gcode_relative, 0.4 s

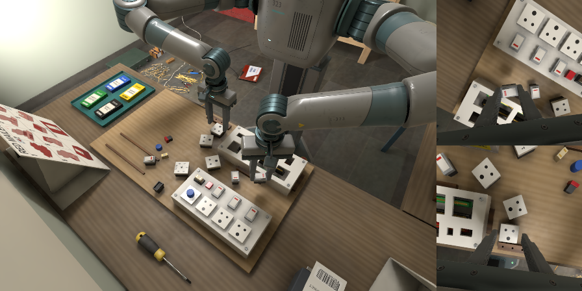R 468 -68 69, 0 0 -100, 3 -100 0, 58. L 586 184 97, 0 0 -100, 62 -79 0, 38. Base. Camera 950 320 727, -48 -39 -79, -60 80 -3

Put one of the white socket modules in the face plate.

T1 G91 G1 X-0.5 Y0.2 Z0.3
T2 G91 G1 X-87.3 Y28.5 Z7.9 A0.0 B-0.3 C35.5 S28.5
